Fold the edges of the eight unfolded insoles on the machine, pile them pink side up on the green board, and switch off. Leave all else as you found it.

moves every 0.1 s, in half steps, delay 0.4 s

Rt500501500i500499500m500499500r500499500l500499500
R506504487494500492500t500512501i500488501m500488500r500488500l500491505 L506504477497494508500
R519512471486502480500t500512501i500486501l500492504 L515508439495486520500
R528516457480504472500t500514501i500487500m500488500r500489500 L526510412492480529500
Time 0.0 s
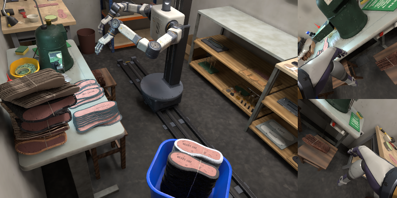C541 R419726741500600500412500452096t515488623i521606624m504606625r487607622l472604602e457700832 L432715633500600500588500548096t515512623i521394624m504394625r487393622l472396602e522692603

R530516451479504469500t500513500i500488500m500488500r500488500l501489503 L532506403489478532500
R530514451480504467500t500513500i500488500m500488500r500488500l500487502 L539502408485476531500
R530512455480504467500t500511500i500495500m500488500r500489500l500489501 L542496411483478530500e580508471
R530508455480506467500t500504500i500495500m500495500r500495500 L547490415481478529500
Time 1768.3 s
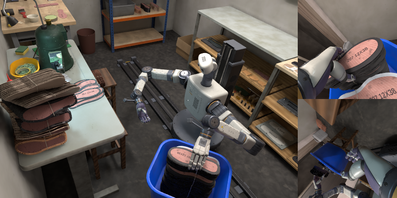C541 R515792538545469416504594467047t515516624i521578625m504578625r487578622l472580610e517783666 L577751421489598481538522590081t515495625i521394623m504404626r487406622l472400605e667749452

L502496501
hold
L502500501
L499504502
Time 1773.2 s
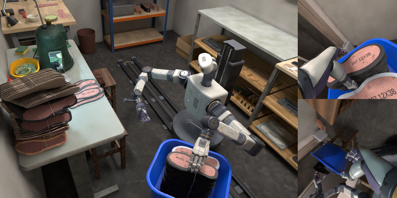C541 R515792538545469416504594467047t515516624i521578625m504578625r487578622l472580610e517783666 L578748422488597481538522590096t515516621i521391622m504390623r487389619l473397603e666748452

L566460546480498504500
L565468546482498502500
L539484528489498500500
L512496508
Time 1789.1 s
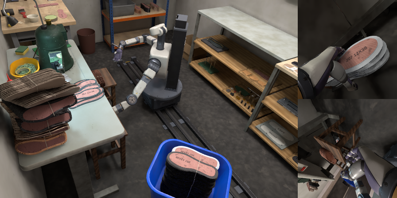C541 R430807767484469406483594472047t515516624i521578625m504578625r487578622l472580610e510798867 L384901584481598492590520539096t515519620i521388621m504388622r487387618l473392600e484833632

Lm500505501r500505501
Lt500497501m500505500r500506500l500498499
Lt500494501i500499500m500505500r500506500l500493496
Lm500504500r500505500
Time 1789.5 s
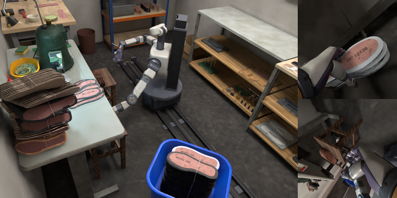C541 R430807767484469406483594472047t515516624i521578625m504578625r487578622l472580610e510798867 L384901584481598492590520539096t515512623i521391623m504394625r487393621l472400605e484833632

Lt500496500m500505500r500506500
Lt500497499m500505500r500506500
Lt500497499m500505500r500505500
Lt500496500m500505500r500501500
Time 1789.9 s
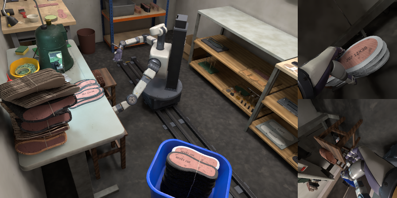C541 R430807767484469406483594472047t515516624i521578625m504578625r487578622l472580610e510798867 L384901584481598492590520539095t515504625i521389622m504401625r487401621l473396602e484833632

Lt500494500m500501500
Lt500494500m500499500
Lt500499500i500503501m500500499r500499500l499499499
Lt500488501i500509503m500505500r500500501l499502501
Lt501475499i500515505m500509500r500502501
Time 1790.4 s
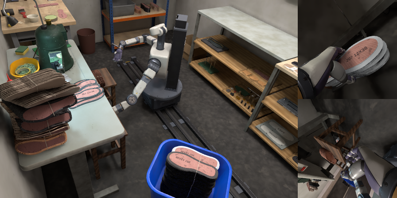C541 R430807767484469406483594472047t515516624i521578625m504578625r487578622l472580610e510798867 L384901584481598492590520539086t515498624i521389622m504405625r487404621l473395602e484833632

Lt502465496i500519505m500511500r500505501l500503502
Lt502465496r500504500l500503502
Lt503464495i500518505m500512499
Ll499501501
Lr500504500l499502501
hold
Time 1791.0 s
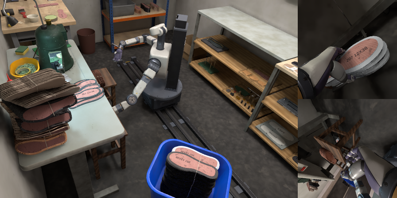C541 R430807767484469406483594472047t515516624i521578625m504578625r487578622l472580610e510798867 L384901584481598492590520539081t515496625i521393623m504407625r487405622l473400604e484833632

Lm501511499l500499500
L500500500
L499490504
L497480508t502464495l500501501
L497472509
L494464511m500510499r500502500
L496464511r500501500l499499499
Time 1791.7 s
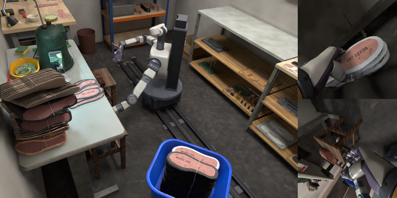C541 R430807767484469406483594472047t515516624i521578625m504578625r487578622l472580610e510798867 L384901584481598492590520539082t515496625i521392623m504408625r487406622l473400605e484833631

L495464513
L497466514l499494497
L497468514
L499478508
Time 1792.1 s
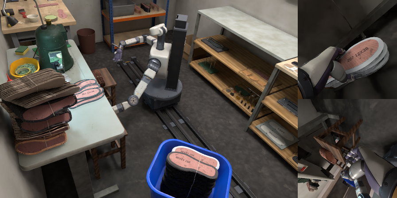C541 R430807767484469406483594472047t515516624i521578625m504578625r487578622l472580610e510798867 L383896586482598492590520539081t515497625i521393624m504408625r487407622l473401605e487834630

Li499517504l500501501
hold
hold
R500496500 L500492500
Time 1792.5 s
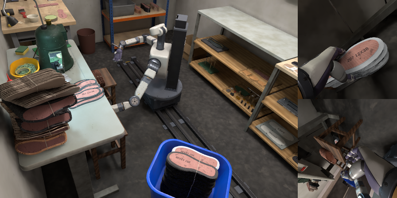C541 R430807767484469406483594472047t515516624i521578625m504578625r487578622l472580610e510798867 L383890589481598492590520539081t515497625i521393624m504408625r487406622l472395602e490834629

R500482500e500484500 L500478500e500480500
R500464500e500464500 L500460500e500462500
R502450501e500450500 L498444499i499514504r500503500e501450498
R500446500e500450500 L499442502e501452496
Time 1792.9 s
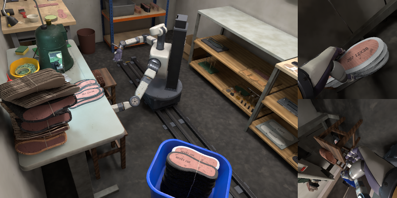C541 R430807767484469406483594472047t515516624i521578625m504578625r487578622l472580610e510798867 L383890589482598492590520539080t515496625i521395624m504408625r487406622l472396603e491834628

R500446500e500452500 L500444500e501452496
R500456500e500456500 L500452500m501510499r500500501e500454500
R502474501e500468500 L500470500e497464503
Lr500503500
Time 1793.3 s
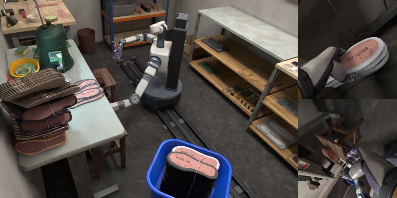C541 R430799767484469406483594472047t515516624i521578625m504578625r487578622l472580610e510792867 L383882589481598492590520539081t515496625i521393624m503408625r487406621l472396603e491829628

hold
L500498500
R500498500 Lr500501500
hold
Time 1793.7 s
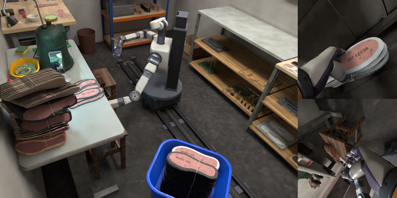C541 R430792767484469406483594472047t515516624i521578625m504578625r487578622l472580610e510783867 L383875589481598492590520539082t515496625i521392623m504408625r487406622l472396603e490819628

L504490501
L519464511499498502500
L539436522499494502500
L550418528499492504500
L551416529499492504500
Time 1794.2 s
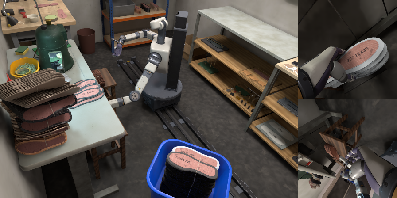C541 R430792766484469406483594472047t515516624i521578625m504578625r487578622l472580610e510783867 L383875589481598492590520539082t515496625i521392623m504408625r487406622l472396603e490819628

L551416529499494502500
L551414529499494502500
L550414528499494502500i499515504r501502501
L546414525499496504500
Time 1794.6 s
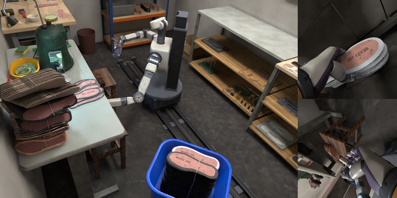C541 R430792766484469406483594472047t515516624i521578625m504578625r487578622l472580610e510783867 L389865593480598491588522542082t515496625i521392623m504408625r487406622l472396603e501821624

L545412522497498503500t501463495r500504500
L543408521497498503500r500503500
L540408520499498504500
L538406519499500504500
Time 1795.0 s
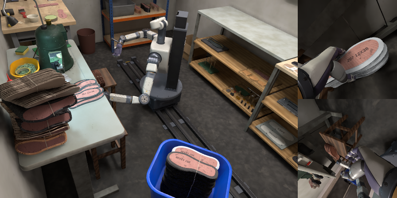C541 R430792766484469406483594472047t515516624i521578625m504578625r487578622l472580610e510783867 L399849598479597489586524546081t515496625i521392623m504408625r487406622l472396603e512821620

L536406517499500504500
L536406517496500505500
L538406518
L538406518497500503500
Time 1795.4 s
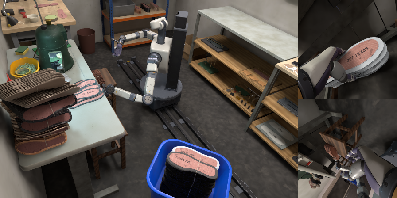C541 R430792766484469406483594472047t515516624i521578625m504578625r487578622l472580610e510783867 L408830603476596487584528547081t515496625i521393624m504408625r487406622l472396603e519818616

L536406519498500506500e498476482
L536406519498500506500
L535406521499502504500
L533406522499500504500i499512504m501510500r500504500
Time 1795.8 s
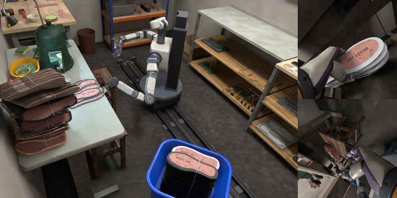C541 R430792766484469406483594472047t515516624i521578625m504578625r487578622l472580610e510783867 L414814606473595485583531546081t515496625i521393624m504408625r487406622l472396603e520816615

L529406525499500504500
L524406528
L519406530497500501500
L516404533r500502500
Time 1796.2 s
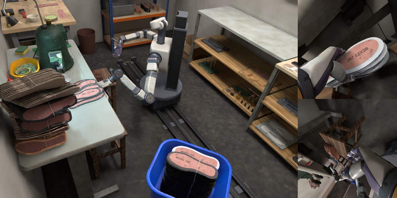C541 R430792766484469406483594472047t515516624i521578625m504578625r487578622l472580610e510783867 L422793610469594483582535545081t515496625i521393624m504408625r487406622l472396603e517809611

L513406536e477408469
L510408539
L505410542
L499412544503498499500
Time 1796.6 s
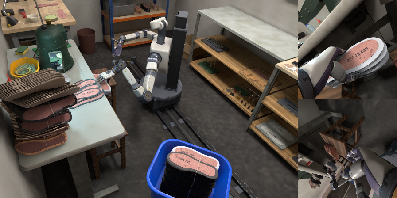C541 R430792766484469406483594472047t515516624i521578625m504578625r487578622l472580610e510783867 L427775616468593482581537545082t515496625i521391623m504408626r487407622l472396603e511797606

L496410547
L494410549503498499500
L491412550501498498500
L492418548501498498500
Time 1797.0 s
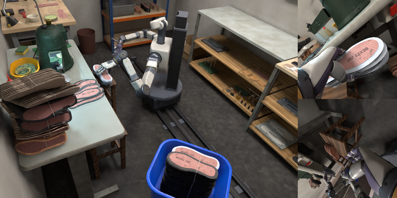C541 R430792766484469406483594472047t515516624i521578625m504578625r487578622l472580610e510783867 L428758624468593482581537545082t515496625i521391623m504408626r487406622l472396603e508774601

L495446532
hold
L500496500502500501500
hold
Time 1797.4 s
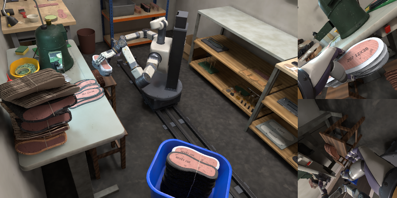C541 R430792766484469406483594472047t515516624i521578625m504578625r487578622l472580610e510783867 L427742632470594482581535547082t515496625i521391623m504408626r487406622l472396603e509752601

hold
Lt502464495i499513504r500504501 B499501501
B496505504
B492510508
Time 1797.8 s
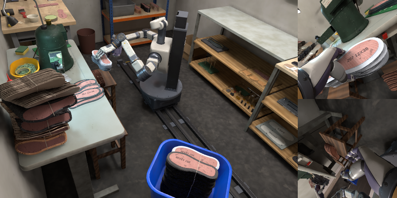C541 R430792766484469406483594472047t515516624i521578625m504578625r487578622l472580610e510783867 L426736636471594483581534547082t515496625i521391623m504408626r487406622l472396603e509742604

B487516513
Lr500502500 B482522517
L501498498 B478527522
B475533526
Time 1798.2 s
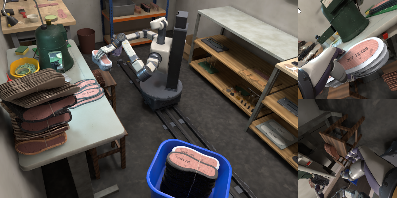C541 R431792764485469406483594471047t515516624i521578625m504578625r487578622l472580610e510783864 L428736634471594482581534548082t515496625i521392623m504408626r487406622l472396603e512742601

B473538529
B470543532
B468547535
L502496501 B466552538
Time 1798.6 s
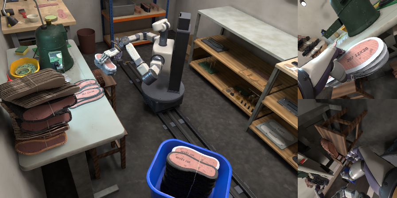C541 R435792749489469406484594471047t515516624i521578625m504578625r487578622l472580610e509783854 L437736619471594481579534551082t515496625i521392623m504408626r487406622l472396603e522742591

B466557540
B466560541
B467563543
B469565544
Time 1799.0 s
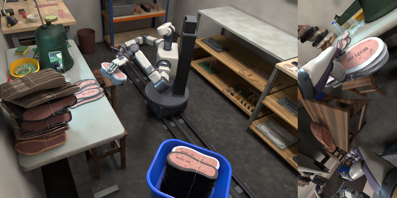C541 R443792718498469405487594469047t515516624i521578625m504578625r487578622l472580610e507783829 L458736588473594479573534559082t515496625i521391623m504408626r487406622l472396603e545742568

B470567545
B472568544
B474569544
B478567542
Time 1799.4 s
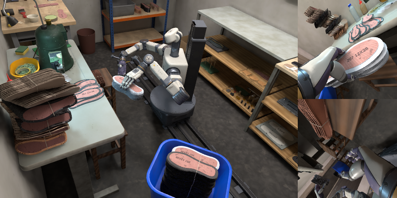C541 R456792676510469405491594468047t515516624i521578625m504578625r487578622l472580610e507783794 L487736550476594476566534567082t515496625i521391623m504408626r487406622l472396603e575742540

B481565541
B483563539
B486559537
B490554534
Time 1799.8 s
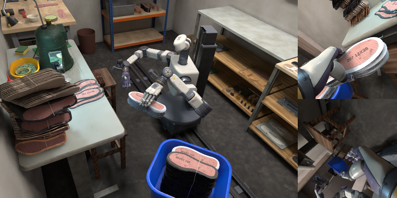C541 R475792626524469408496594467047t515516624i521578625m504578625r487578622l472580610e507783746 L524736505480594472555534576082t515496625i521391623m504408626r487406622l472396603e616742506

B492549531
B493543527
B495538524
B497531520
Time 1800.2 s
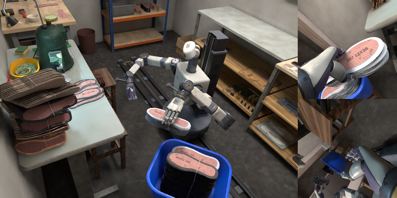C541 R491792588534469411500594467047t515516624i521578625m504578625r487578622l472580610e509783711 L553736473483594470546534582082t515496625i521391623m504408626r487406622l472396603e644742485

Li499512504m502511499r499503500 B498524515
B499517511
B499511507
hold
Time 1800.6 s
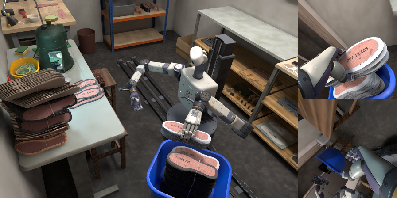C541 R503792562541469414502594467047t515516624i521578625m504578625r487578622l472580610e511783688 L574736453485594469539534585082t515496625i521391623m504408626r487406622l472396603e662742473

hold
hold
hold
hold
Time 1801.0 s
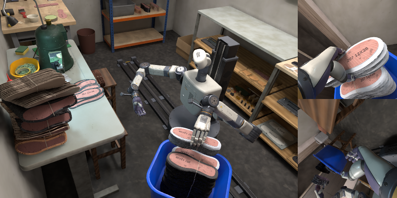C541 R507792553543469415503594467047t515516624i521578625m504578625r487578622l472580610e511783681 L581736446486594469537534586082t515496625i521391623m504408626r487406622l472396603e667742469

hold
L520506498509498499500
L537516496518496498500
L542524495520496496500
